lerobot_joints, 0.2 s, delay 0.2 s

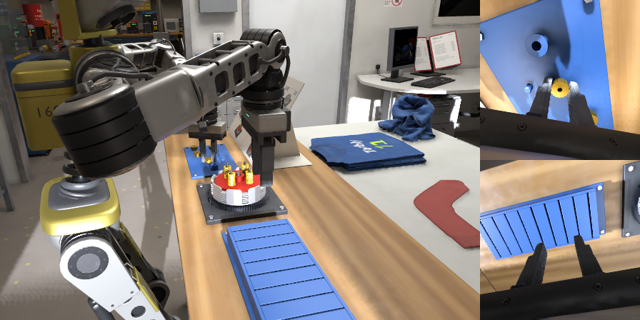R joints 79 102 -63 132 103 -100 43, 261 -384 201, 1 0 -100, 19 98 1, 40. L joints 91 44 -113 122 -102 71 -51, 345 155 22, 0 0 -100, -76 65 0, 23. Torso joints 433. Base. Camera -13 -915 468, 37 85 -37, 91 -41 -2
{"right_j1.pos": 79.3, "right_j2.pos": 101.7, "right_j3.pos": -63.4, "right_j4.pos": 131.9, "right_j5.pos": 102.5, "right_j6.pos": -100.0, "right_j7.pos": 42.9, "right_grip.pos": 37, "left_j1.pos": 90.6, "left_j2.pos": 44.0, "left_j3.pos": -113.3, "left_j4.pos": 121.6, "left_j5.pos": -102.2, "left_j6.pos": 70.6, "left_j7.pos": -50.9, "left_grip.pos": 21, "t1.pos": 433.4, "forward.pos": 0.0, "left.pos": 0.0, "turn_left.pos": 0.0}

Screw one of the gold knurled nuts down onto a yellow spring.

{"right_j1.pos": 79.3, "right_j2.pos": 101.7, "right_j3.pos": -63.5, "right_j4.pos": 131.9, "right_j5.pos": 102.5, "right_j6.pos": -100.0, "right_j7.pos": 42.8, "right_grip.pos": 37, "left_j1.pos": 94.6, "left_j2.pos": 43.3, "left_j3.pos": -109.4, "left_j4.pos": 123.4, "left_j5.pos": -96.3, "left_j6.pos": 74.8, "left_j7.pos": -48.2, "left_grip.pos": 0, "t1.pos": 433.4, "forward.pos": -0.1, "left.pos": 0.0, "turn_left.pos": 0.0}
